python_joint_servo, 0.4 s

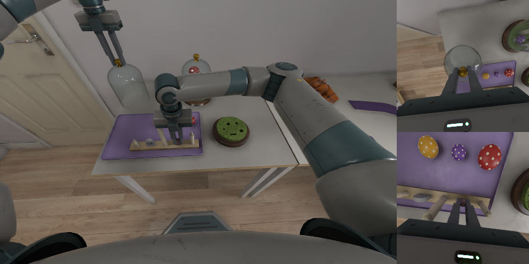R joints 84 8 -89 110 84 -92 101, 468 67 40, 0 0 -100, 1 -100 0, 15. L joints 108 31 -98 59 -78 99 -152, 747 310 248, -1 0 -100, 1 -100 0, 27. Torso joints 578. Base. Head -3 52. Camera 131 -2 536, 61 -3 -79, -5 -100 0
right.servo_j([1.472, 0.146, -1.552, 1.919, 1.473, -1.611, 1.762])
right.gripper.move(0.015)
left.servo_j([1.886, 0.549, -1.702, 1.034, -1.354, 1.736, -2.651])
left.gripper.move(0.027)
torso.move(0.578)
base.move(0.000, 0.000, 0.000)
head.move(-0.048, 0.909)

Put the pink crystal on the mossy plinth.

right.servo_j([1.497, 0.146, -1.529, 1.923, 1.506, -1.628, 1.766])
right.gripper.move(0.000)
left.servo_j([1.887, 0.550, -1.702, 1.034, -1.353, 1.738, -2.650])
left.gripper.move(0.000)
